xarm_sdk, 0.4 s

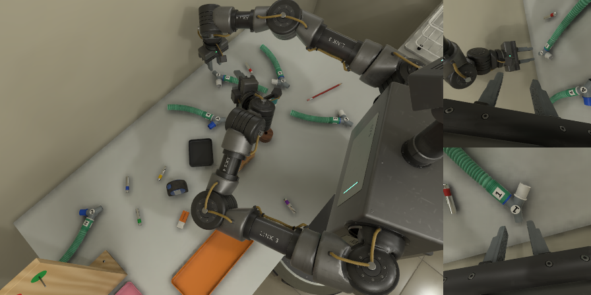R 683 -351 70, 0 -6 -100, 48 87 -5, 34. L 531 -187 239, 58 -69 -42, -11 45 -89, 47. Base. Camera 339 402 1076, 16 -38 -91, -93 -37 -1
right.set_servo_cartesian([682.9, -350.8, 70.3, -177.2, 1.5, 151.1])
right.set_gripper_position(264)
left.set_servo_cartesian([530.8, -186.7, 239.3, -115.5, 10.5, -145.1])
left.set_gripper_position(367)
base.move(0.0, 0.0, 0.0)

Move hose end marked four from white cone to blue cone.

right.set_servo_cartesian([664.4, -339.9, 83.9, -177.5, 1.1, 157.1])
right.set_gripper_position(326)
left.set_servo_cartesian([531.2, -182.2, 239.1, -115.1, 6.9, -144.0])
base.move(0.1, 0.0, 0.0)
